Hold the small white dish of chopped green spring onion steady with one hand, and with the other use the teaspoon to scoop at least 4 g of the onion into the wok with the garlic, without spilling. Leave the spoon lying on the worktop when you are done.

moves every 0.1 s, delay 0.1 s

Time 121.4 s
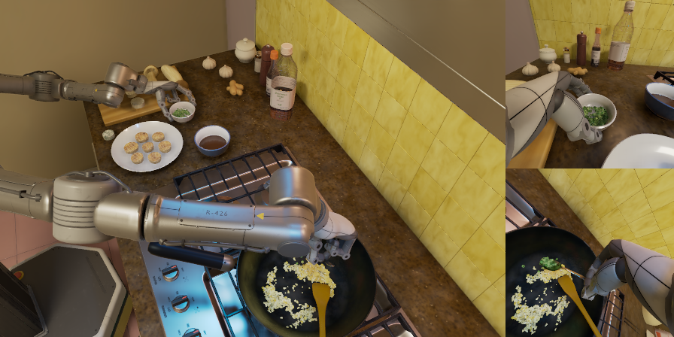C549 R542674342497594467592516537000t518540622i520556624m507549569r489546561e436620337 L443714505551576460428512432076t511495634i526400636m507406635r489453560e316707529

R496493513481500498500e504490520 Lt501485500
R495493513481500498500t501507497e504492521 Lt501485500
R495493515481500498500t500505498i501494497m500500502r500500502e505494524 Lt501485500
R495493514482500498500e505496524 Lt501485500
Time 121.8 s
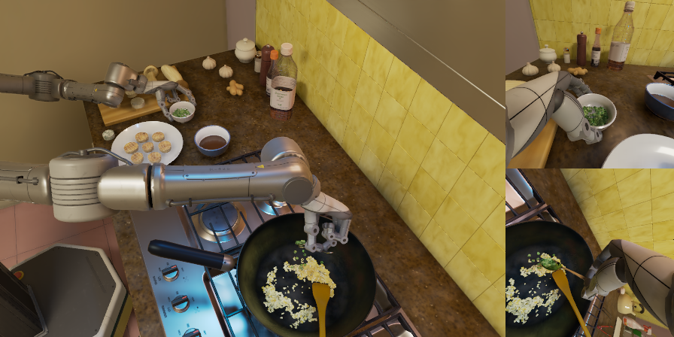C549 R542672346501582443592522532000t518540622i520556624m507547571r489545563e436614343 L443714505551576460428512432076t511495634i526400636m507406635r489453560e316707529

R496493514484500498500e505500522 Lt501485500
R495496513487499499500m500500502r500499501e506508514 Lt501485500
R496497510489499499500r500499501e507517506 Lt501485500
R497496505492500499500e507519502 Lt501485500
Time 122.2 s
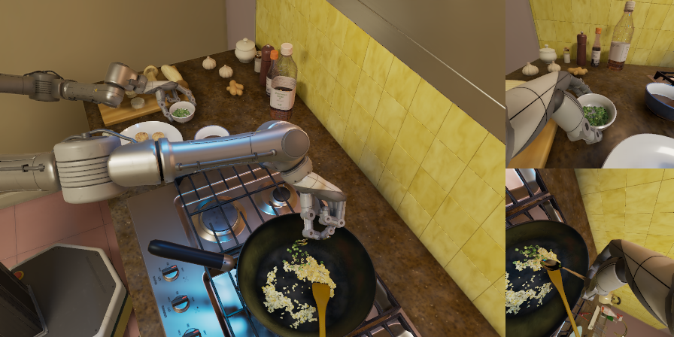C549 R541669351503566425593526527000t518540622i520555624m507547573r489545565e437612349 L443714505551576460428512432076t511495634i526400636m507406635r489453560e316707529

R498496502495501499500e506516503 Lt501485500
R497497501497501499500m500500499r500501499e504511503 Lt501485500
Rm500501498r500501498 Lt501485500
Lt501485500
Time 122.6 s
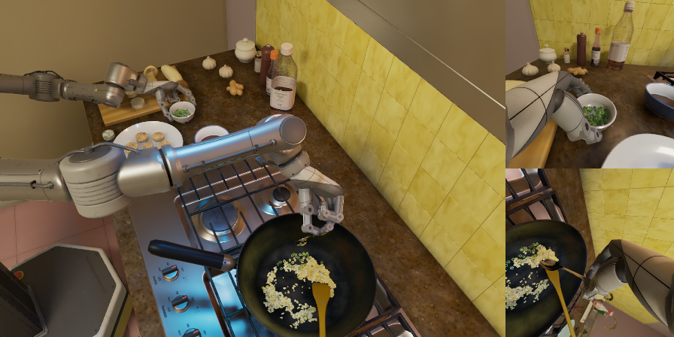C549 R541668352504560420593526524000t518540622i520555624m507547573r489545565e439618348 L443714505551576460428512432076t511495634i526400636m507406635r489453560e316707529

Ri501495497m500500498r500500498 Lt501485500
Lt501485500
Lt501485500
Lt501485500
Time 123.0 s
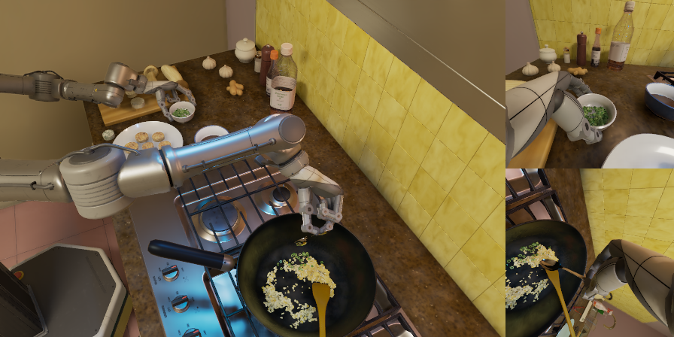C549 R541668352504560420593526524000t518540622i520555624m507548571r489545563e439618348 L443714505551576460428512432076t511495634i526400636m507406635r489453560e316707529

Lt501485500
Lt501485500
R497497501 Lt501485500
Lt501485500
Lt501485500
Lt501485500
Lt501485500
R497498501 Lt501485500
R496497504500499500500 Lt501485500
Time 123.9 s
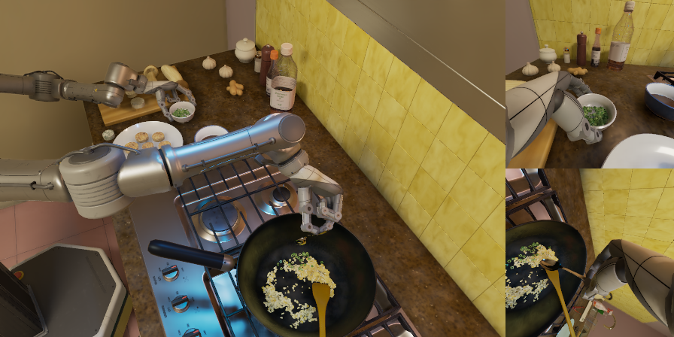C549 R540667353504560420593526524000t518540622i520555624m507547571r489545563e439618348 L443714505551576460428512432076t511495634i526400636m507406635r489453560e316707529

R495495508500497501500 Lt501485500
R494492513500496502500 Lt501485500
R492490518500495502500 Lt501485500
R490488526501494503500 Lt501485500
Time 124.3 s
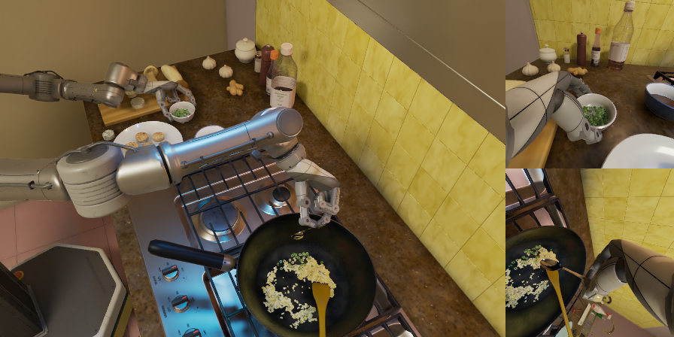C549 R539666357506560420592528528000t518540622i520555624m507547571r489545563e439617348 L443714505551576460428512432076t511495634i526400636m507406635r489453560e316707529

R488487531501493504500 Lt501485500
R485487537501492505500 Lt501485500
R483488541501491505500 Lt501485500
R481490545501491505500 Lt501485500
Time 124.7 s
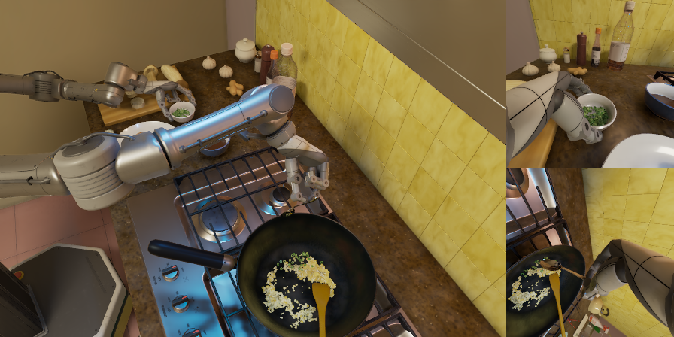C549 R535661371512561422586533539000t518540622i520555624m507547571r489545563e438614350 L443714505551576460428512432076t511495634i526400636m507406635r489453560e316707529

R481494546501491505500 Lt501485500
R480497547501492506500 Lt501485500
R480499547501493506500 Lt501485500
R479502547501493505500 Lt501485500
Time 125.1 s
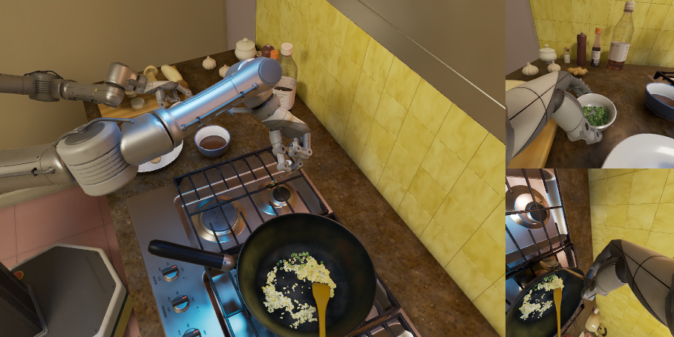C549 R527659391517563424577539550000t518540622i520555624m507547571r489545563e439612355 L443714505551576460428512432076t511495634i526400636m507406635r489453560e316707529

R479503547501493505500 Lt501485500
R479503547501494505500 L498498500t501485500
R478503547501494505500 Lt501485500
R477503546502493504500 Lt501485500
